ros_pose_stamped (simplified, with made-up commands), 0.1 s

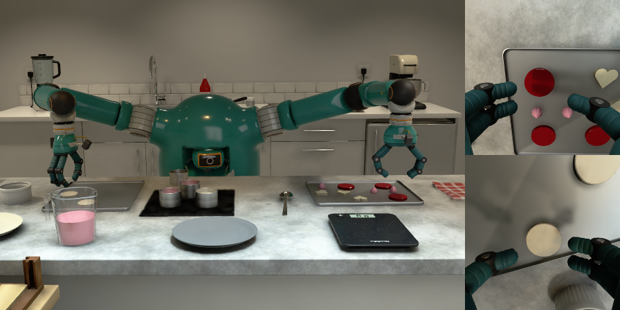R 471 -383 49, 0 1 -100, 97 -24 0, 53, tips 0 -35 133, 12 35 134, -12 35 134. L 517 566 73, 1 0 -100, -2 -100 0, 54, tips 0 36 133, 12 -35 134, -12 -35 134. Base. Camera 2003 127 448, -98 -2 -21, -2 100 -1
right_pose: {position: {x: 0.4710, y: -0.3835, z: 0.0485}, orientation: {x: -0.786, y: -0.618, z: -0.002, w: 0.002}}
right_gripper: {position: 0.0535}
right_thumb: {thumb_x: 0.0000, thumb_y: -0.0355, thumb_z: 0.1332}
right_index: {index_x: 0.0115, index_y: 0.0349, index_z: 0.1342}
right_middle: {middle_x: -0.0115, middle_y: 0.0353, middle_z: 0.1344}
left_pose: {position: {x: 0.5173, y: 0.5656, z: 0.0731}, orientation: {x: -1.000, y: 0.012, z: -0.004, w: 0.002}}
left_gripper: {position: 0.0540}
left_thumb: {thumb_x: 0.0000, thumb_y: 0.0360, thumb_z: 0.1333}
left_index: {index_x: 0.0115, index_y: -0.0351, index_z: 0.1345}
left_middle: {middle_x: -0.0115, middle_y: -0.0351, middle_z: 0.1345}
base: {forward: 0.0000, left: 0.0000, turn_left: 0.000}

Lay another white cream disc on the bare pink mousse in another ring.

right_pose: {position: {x: 0.4717, y: -0.3847, z: 0.0418}, orientation: {x: -0.783, y: -0.622, z: -0.004, w: -0.002}}
right_thumb: {thumb_x: 0.0000, thumb_y: -0.0356, thumb_z: 0.1332}
right_index: {index_x: 0.0115, index_y: 0.0348, index_z: 0.1343}
right_middle: {middle_x: -0.0115, middle_y: 0.0350, middle_z: 0.1341}
left_pose: {position: {x: 0.5173, y: 0.5657, z: 0.0729}, orientation: {x: -1.000, y: 0.012, z: -0.003, w: 0.002}}
left_gripper: {position: 0.0539}
left_thumb: {thumb_x: 0.0000, thumb_y: 0.0355, thumb_z: 0.1335}
left_index: {index_x: 0.0115, index_y: -0.0352, index_z: 0.1344}
left_middle: {middle_x: -0.0115, middle_y: -0.0352, middle_z: 0.1344}
base: {forward: -0.0002, left: 0.0000, turn_left: 0.000}
